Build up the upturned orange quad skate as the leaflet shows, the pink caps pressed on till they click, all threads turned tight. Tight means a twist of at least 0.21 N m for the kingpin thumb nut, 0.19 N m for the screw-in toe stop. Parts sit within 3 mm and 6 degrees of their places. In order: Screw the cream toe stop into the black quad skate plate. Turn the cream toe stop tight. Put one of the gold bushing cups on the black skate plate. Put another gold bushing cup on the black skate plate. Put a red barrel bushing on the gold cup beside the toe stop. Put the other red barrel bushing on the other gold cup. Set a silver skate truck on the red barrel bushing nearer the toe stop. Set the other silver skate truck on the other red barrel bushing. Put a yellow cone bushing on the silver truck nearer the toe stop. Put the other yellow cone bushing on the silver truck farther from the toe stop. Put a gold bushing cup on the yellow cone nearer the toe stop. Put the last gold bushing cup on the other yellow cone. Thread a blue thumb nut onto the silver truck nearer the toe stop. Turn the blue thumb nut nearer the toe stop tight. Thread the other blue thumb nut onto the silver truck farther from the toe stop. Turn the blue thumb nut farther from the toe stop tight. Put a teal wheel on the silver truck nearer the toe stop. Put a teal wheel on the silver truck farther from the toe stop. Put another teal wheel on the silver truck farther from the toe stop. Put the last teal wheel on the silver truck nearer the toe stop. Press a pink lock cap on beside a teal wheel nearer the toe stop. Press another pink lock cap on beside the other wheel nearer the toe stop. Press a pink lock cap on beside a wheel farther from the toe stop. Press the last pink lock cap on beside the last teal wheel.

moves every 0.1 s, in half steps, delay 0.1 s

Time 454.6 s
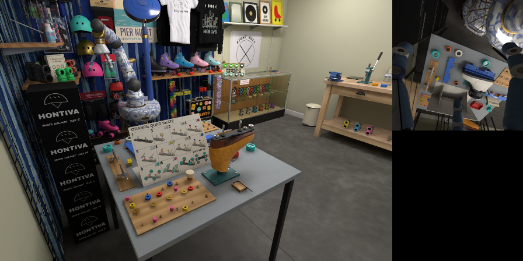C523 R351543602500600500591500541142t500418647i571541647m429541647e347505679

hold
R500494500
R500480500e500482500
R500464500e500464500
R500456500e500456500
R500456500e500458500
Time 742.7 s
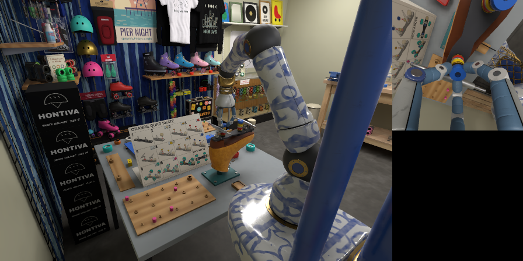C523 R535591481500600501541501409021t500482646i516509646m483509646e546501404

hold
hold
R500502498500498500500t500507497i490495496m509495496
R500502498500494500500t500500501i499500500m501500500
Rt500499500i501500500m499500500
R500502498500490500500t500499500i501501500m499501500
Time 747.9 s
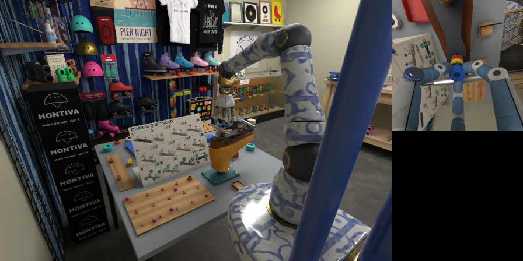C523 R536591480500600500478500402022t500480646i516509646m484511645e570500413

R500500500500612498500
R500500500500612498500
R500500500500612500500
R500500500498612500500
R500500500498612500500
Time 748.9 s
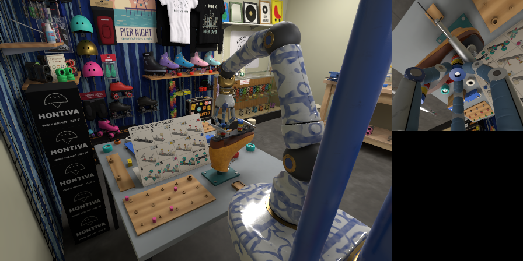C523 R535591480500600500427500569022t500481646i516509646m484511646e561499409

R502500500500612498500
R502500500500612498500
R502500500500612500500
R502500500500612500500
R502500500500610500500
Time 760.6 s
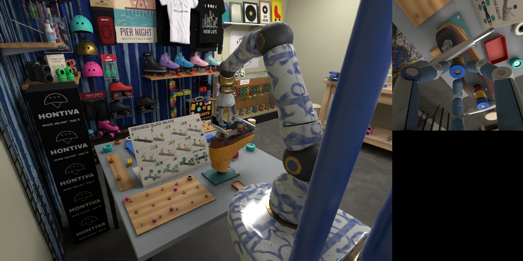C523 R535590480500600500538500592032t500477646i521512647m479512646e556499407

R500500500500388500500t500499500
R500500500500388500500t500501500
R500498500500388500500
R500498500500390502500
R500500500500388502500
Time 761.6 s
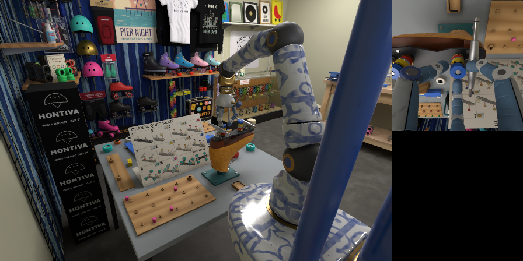C523 R536590480500600500401500486033t500475647i521512646m479512646e564499410

R500500500500390500500i499500500
R500500500500388500500
R500500500500388500500
R500500500500388500500
R500504500500388500500
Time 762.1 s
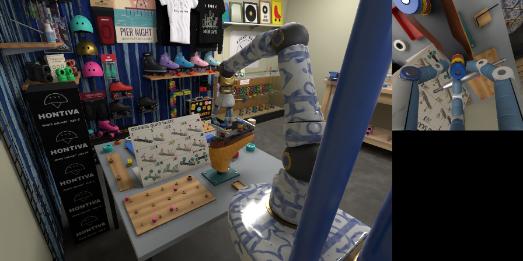C523 R536591480500600500463500407033t500475647i521512646m479511646e569500412

R500506500500398502500m500502501
R500506498500436502500
R500504498500478500500
Rm498505502
Rm497506502
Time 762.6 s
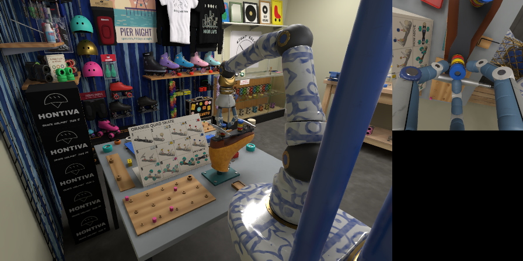C523 R535591481500600500533500406031t500475647i521512646m481509645e572501414

Rt500503500i498499500m497504502
R502504498500504500500t500506500i496498501m498503502
R502504498500506500500i496498500m498502501
Rt500506500i496497500
R500502500500510498500t500501500i495497500
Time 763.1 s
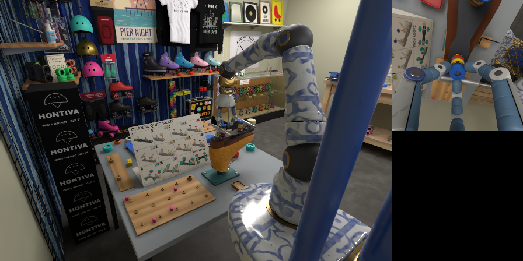C523 R535591480499600500531500405025t500480647i518511647m481509645e572501413

R500502500500548498500t500502499i499499499m499502501
R500504498500590500500t500508496i492495496m507497498
R500504498500610500500t500514494i485492492m513491494
R500502500498614498500t500517492i480491489m516488491
R500502500498616498500
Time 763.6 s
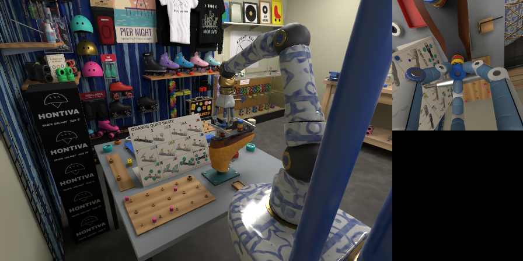C523 R536591480500600500467500405022t500481647i516509646m483510645e569500412

R500502500500616500500
R500500500500614500500t500515493
R500500500500612498500m515488491
R498500500500612498500
R500500500500612500500
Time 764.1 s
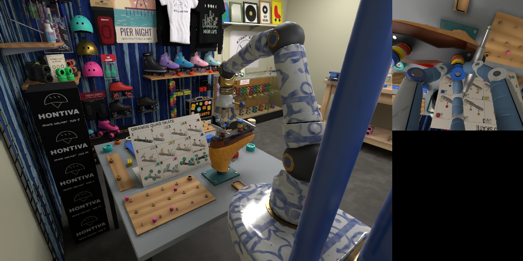C523 R536591480500600500401500484021t500482646i516509646m483510645e565499410

R500500502500612500500
R500502502500612500500i481494490m515487491
R500502502500612500500
R500502502500612500500
R502502502500612498500
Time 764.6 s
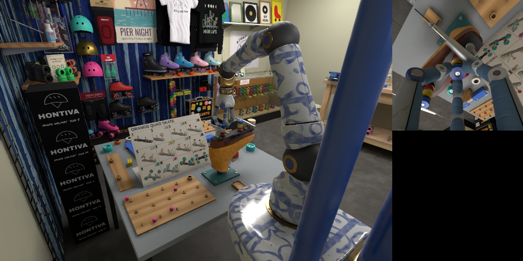C523 R535591480500600500437500577021t500482647i516508645m482510645e560499409

R502502502500612498500
R502500502500614500500
R504500502500614500500
R504500502500612498500
R504500502500612498500
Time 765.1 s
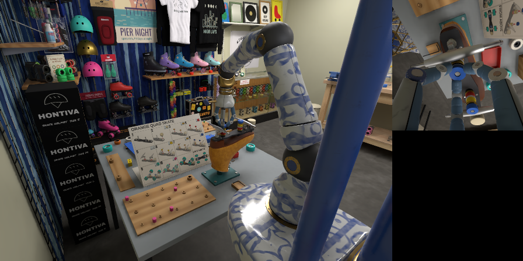C523 R535591480500600500536500593021t500482647i516509646m483509645e556500407

R502502502500612500500
R500502502500614500500t500514493i478494489m512488491
R502502502500614498500
R504502502500614498500
R504502500502614498500t500513494i479491489m515487491
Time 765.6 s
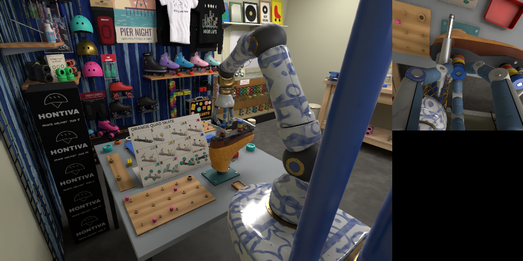C523 R535591480500600499599500515021t500483646i516511646m482509645e551500406

R504500498502612498500i482491490
R502500498500612500500m517490491
R502500498500612500500
R502500498500612498500
R500500498498604498500i484491491m517491491
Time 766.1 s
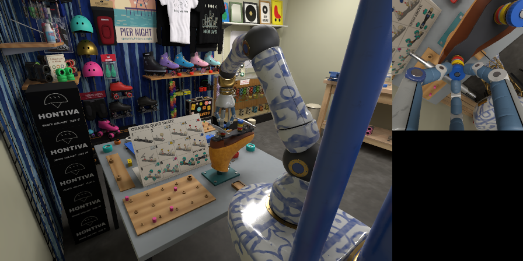C523 R536591481500600500561500421021t500482646i514511646m481508645e546501404

R500500498500566500500
hold
hold
hold
hold
R500500500500498500500t500508497i491496496m508494496
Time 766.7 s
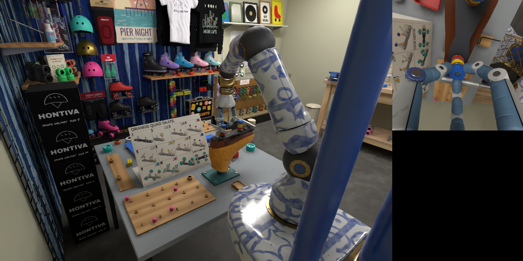C523 R536591480500600500526500404021t500482646i515510646m482509645e542502404

R500500500500496500500t500501500i499500500m501500500
R500500500500496498500t500499500i501500500m499500500
R500500500500490498500t500498500i501501500m499501500
R500496500500452500500t500498499i501501499m498501500
R500492500500410500500t500498499i502501499m497502500
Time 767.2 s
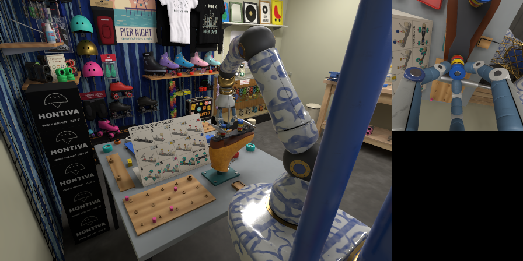C523 R536591480500600500535500406025t500479647i517511647m481509645e543502404

R500492500500390500500m498503500
R500496500500386500500t500499500m499501500
R500500500500384502500t500498500i502501500m500501501
R500500500500384502500
R500500500500386500500i502500500m500501501
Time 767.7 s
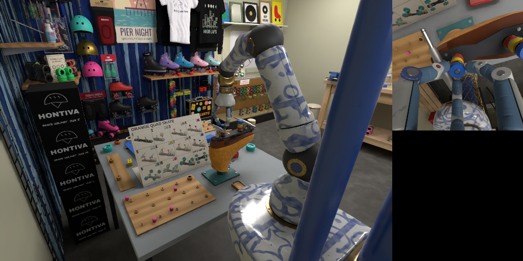C523 R536590480500600500598500483031t500477646i519512646m479511645e548501405

R500500500500386500500i502500501m500501501
R500500500500384502500
R502500500500384502500t500499501
R502500500500386500500
R500500500500386500500
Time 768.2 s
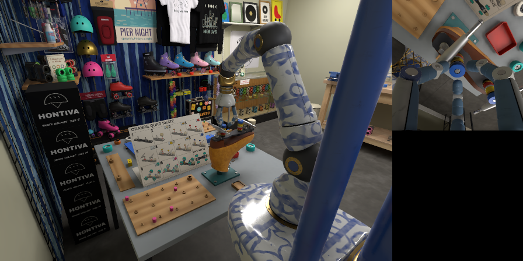C523 R536590480500600500561500579033t500476646i522512647m479512646e554500406

R498500500500386500500t500499500
R500500500500386500500
R500500500500386500500
R500500500500386502500
R502500500500386502500
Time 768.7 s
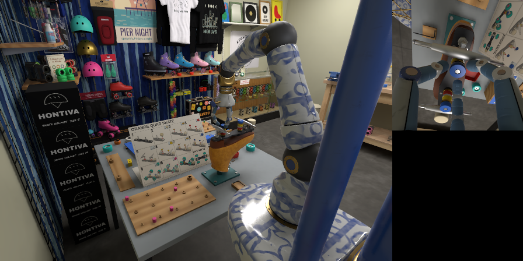C523 R535590480500600500460500592034t500475647i522512647m479512646e558499408

R500500500500386500500
R500500500500384500500
R500500498500386500500
R500500500500386500500
R500500500500384500500
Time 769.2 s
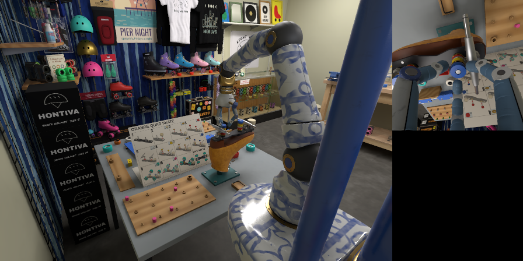C523 R536590480500600500400500508033t500475647i521512646m479512646e563499409

R500500500500384500500
R500500500500386500500
R500500500500386502500
R500500500500386502500
R500504500502384500500
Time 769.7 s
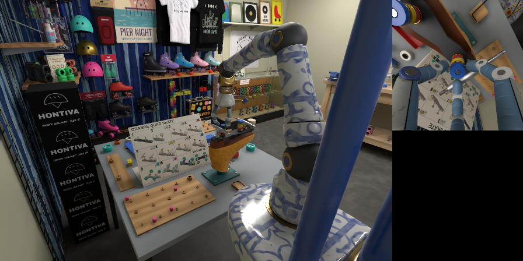C523 R536590480500600500446500416033t500475647i521512647m479512646e567500411

R500510500502394500500
R500508498500434500500
R500506498500476500500m498503502
Rm498505502
Rm497506503
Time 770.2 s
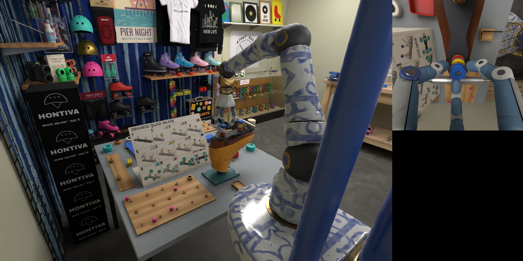C523 R535591481500600501506501400031t500475647i521512647m480508645e570500413

Rt500503500i497499500
R502504498498504500500t500505500i495497500m498505502
R502504498498506500500t500505500m498504502
R500504498500506498500t500505500i495497500
R500504498t500505500i499500500
Rt500502499i496498498m502502500
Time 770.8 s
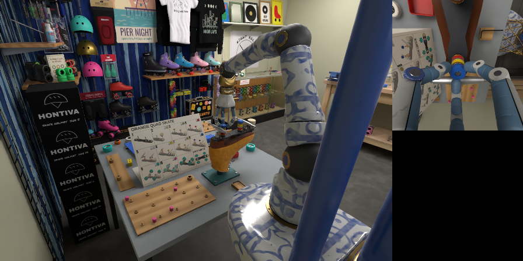C523 R536591481500600500504500400025t500480647i518510647m480508645e570500413

R500506498500508500500t500506497i490495495m507499498
R500506498500548500500t500510495i485491492m513495495
R500504498498592498500t500511495i484491492
R500504498498612498500i484493492m511494495
R500502498500616498500i484495492
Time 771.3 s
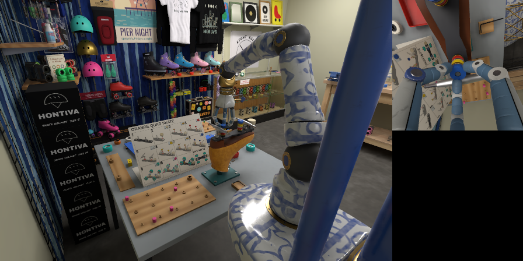C523 R536592481500600500470500405022t500482646i517508646m482509645e569500412

R500502498500618500500m511493495
R500502500498616500500
R500502500498616500500
R498502500500616498500
R500502500500616498500
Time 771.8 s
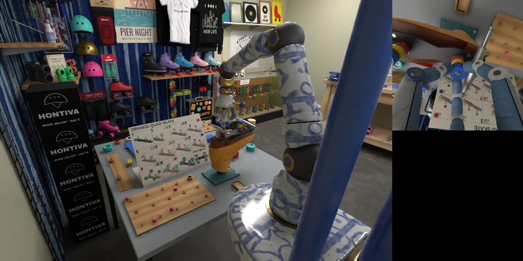C523 R536592480500600500402500481022t500482646i517508646m482509645e564499410

R498502502500616500500i483497493m510492495
R498502502500614500500i482501494m510490495
R500502502500616500500i481503494m509489495
R500504502500616500500i481505494m509488494
R500504504500616500500
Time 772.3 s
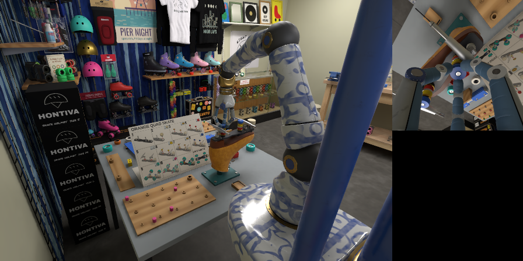C523 R536591480500600500436500577021t500482646i518503645m483511645e560499408

R502504504500616498500i482506495m509486494
R502504504500618498500
R502502502500616500500i481503494m507484494
R504502502500616500500
R500502502500616500500i482497492m507489494
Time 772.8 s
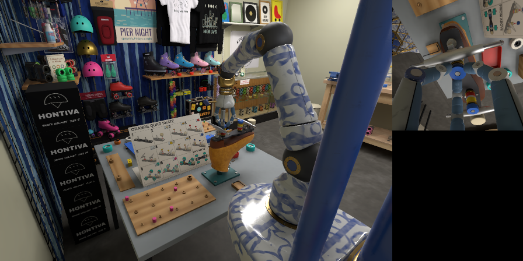C523 R536592480500600500537500593022t500482646i517511647m483508645e555500407

R496502504500616498500i483492491m506498497
R494504508500616498500i484486490m502505501
R498504508500618500500i485485491m502505502
R500506508502618500500i486486491m503502500
R502508506500616498500i483486489m505499498
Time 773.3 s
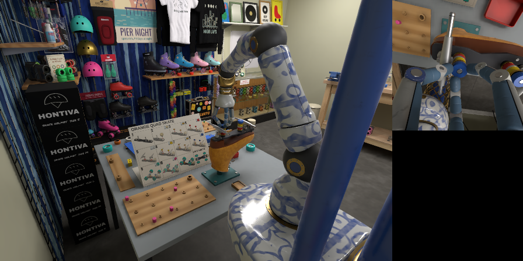C523 R535591480499600499599501512020t500483645i516514647m485504643e550500406

R502508504500616498500i483490491m506496497
R502508502500616498500t501510495i482494491m507492496
R502506500502616498500t501510495i482498493m507488496
R500506498500608498500t501510495i483503494m506485495
R500504496500568500500t501510496i482506495m506484495
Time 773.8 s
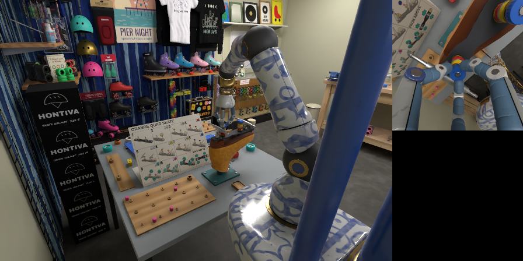C523 R536592481500600500558500419021t500482646i517502645m484513645e544502404

R498504498500526500500t501510496i483509495m505482495
hold
hold
R496500498500498500500t501508496i490500496m506489496
R496496498500496500500t500503499i496501499m501495499
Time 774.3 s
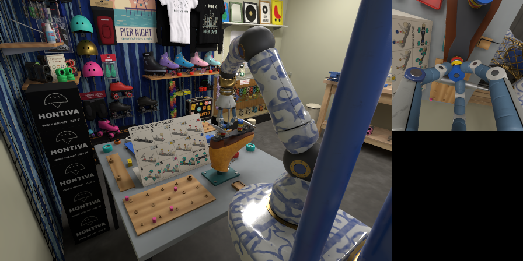C523 R536592481500600500531500405021t500481646i515505645m485514645e542503404

Rt500499500i500499500m500501500
R496496498500492500500t500499500i500501500m499501500
R496492498500454500500t500498500i500501500m498501500
R498490500500412500500t500498499i500502499m497501500
R500492500500392502500i500501499m498500500
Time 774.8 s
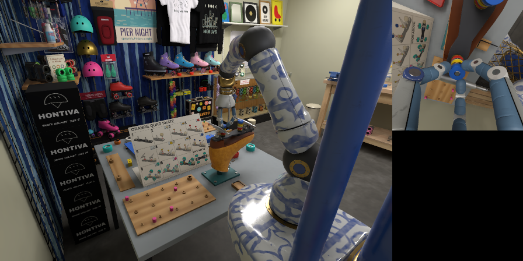C523 R536591480500600500546500411026t500479647i519506647m484516645e543502404

R500496500500390502500t500499500m500499500
R500500500502390500500i500500499m502498500
R500500500502390500500t500499500i501501499m501498500
R500500500500390500500t500499500i502503500m499498500
R500500500500390502500i502503501m498499501
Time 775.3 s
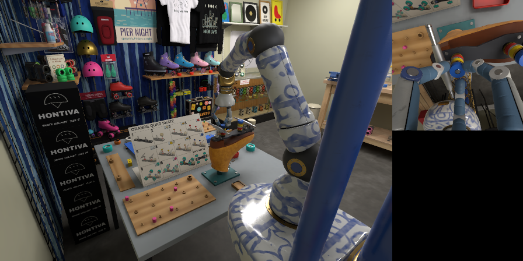C523 R536590480500600500600500494027t500477646i519507645m484515645e549500405

R500500500500390502500i502503501m497499501
R500500500500390500500
R500500500500390500500t500499501i501502501m498499501
R500500500500392500500
R502500500500392500500
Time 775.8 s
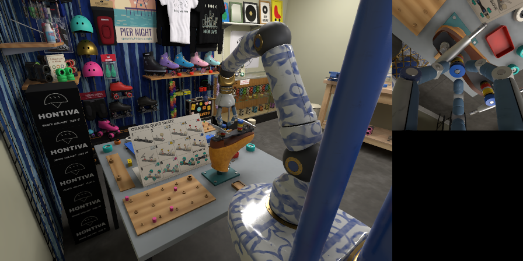C523 R535590480500600500556500583031t500476646i521511646m481513646e554499406

R500500500500390500500t500499500
R500500500500390500500m499500500
R500500500500390500500
R500500500500390500500
R500500500500390500500
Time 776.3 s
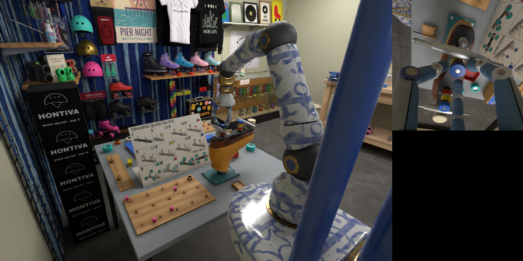C523 R535590480500600500458500591033t500475647i521512647m479513646e559499408

R500500500500390500500
R502502498500390500500i501501500
R502506500500392500500
R500510500500398500500
R500508500500436500500
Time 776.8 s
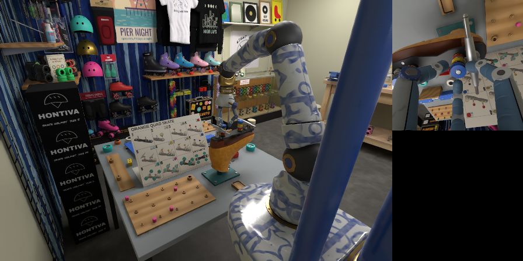C523 R536591480500600500400500510032t500475647i519512646m479513646e563499409

Ri504501502
hold
R498504498500500500500i505501502
Ri505502502
Ri506502503
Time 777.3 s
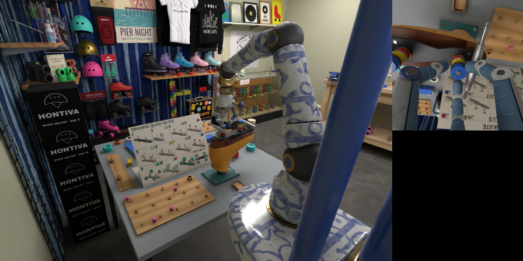C523 R536591481500600500402500481032t500475647i519511645m479513646e564499410

Rt500503500i504502502m502498500
R500502500500504500500t500505500i503502501m504497500
R500502500500508500500t500505500i502502501
Rt500505500m504498500
Rt500505500m501500500
Rt500505500
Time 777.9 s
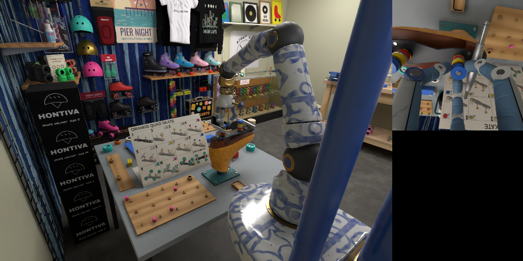C523 R536592481500600500401500484026t500481647i520510646m482510647e564499410

R498502498500508500500t500503498i497500499m505497498
R498504498500546500500t500506496i491496497m511493495
R498504498500588500500t500510494i486494494m516490492
R498502498498610498500t500511495
R498502498498614498500i486500495m513488492
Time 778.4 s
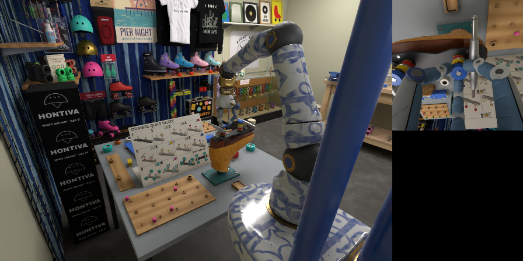C523 R536592481500600500401500516022t500482646i520505645m484512646e563499410

R498500500500612500500i486505496m511485492
R498500500500612500500i484509497m508482493
R498500502500612500500i485512497m506479492
R500502504500612500500i487513498m504476492
R504502504500614498500t500512494
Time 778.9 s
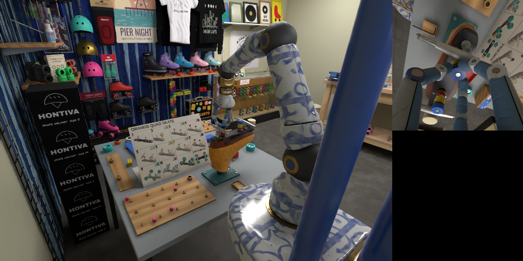C523 R535592480500600500463500593021t500482646i517499643m489518646e558499408

R504502502500614498500
R500500500500614500500t500512494i488501496m506481493
R496500502500612500500i488493495m507491496
R496500504500612500500i491487495m508500498
R496502506502612498500i488487493m507505499
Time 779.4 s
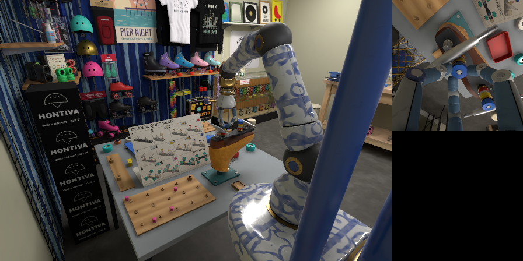C523 R536592479500600499562501578021t500483645i516516646m485498643e554500407

R496504508502612498500i486490493m506504499
R498504508500612498500i483491492m507501498
R502506510502614500500t500509497i483493492m508496496
R504506508502614500500t500508497i480495491m508493495
R506506504500612498500i483499493m511491494
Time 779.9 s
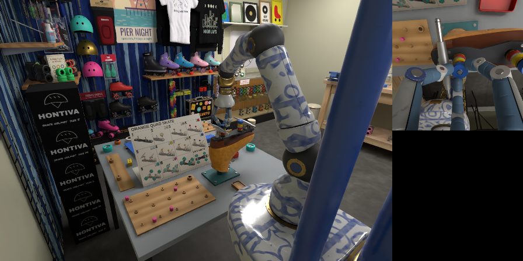C523 R535591480499600500599500487021t500484645i521506646m484509646e548501405

R506506502500612498500t501510496i483503494m511489494
R504504500500612498500i484508496m510486494
R504506498500606500500i484511496m508482493
R502506500500566500500t501511495i485509496m507481493
R502504498500524498500
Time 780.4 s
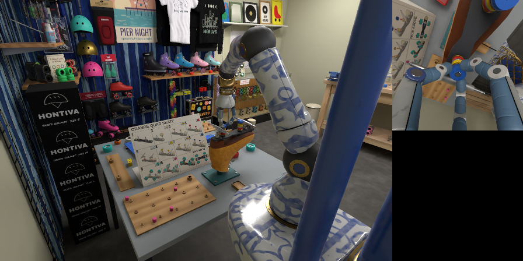C523 R535592481499600500541500409022t500482646i518503644m488516645e543502404

R498504500t501512494i488502496m505479494
R498504500500502500500t501513494i493497496
Rt501513494i495494497m504480494
R498504502t501510496i496496498m505488496
R498506502t500504498i498500499m501496499
